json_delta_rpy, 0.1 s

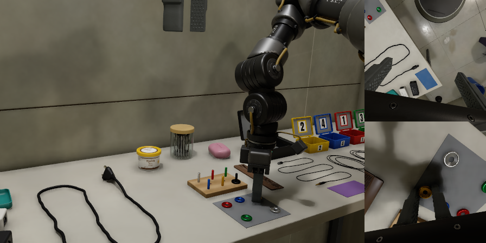R 288 -434 14, 0 0 -100, 0 100 0, 23. L 380 -75 394, 0 0 -100, 0 100 0, 110. Camera 266 371 385, 24 -94 -25, -97 -26 3

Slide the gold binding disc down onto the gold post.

{"right": {"position": {"x": 0.1, "y": -0.1, "z": 9.0}, "grip": 0.15}}
